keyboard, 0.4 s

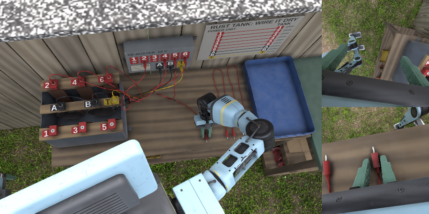R 236 1297 290, 9 83 -54, -99 0 -17, 22. L -522 974 -2, 1 100 0, -9 0 100, 110. Base. Camera 2075, 1 95 32, 100 -1 0

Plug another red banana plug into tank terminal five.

R> x22
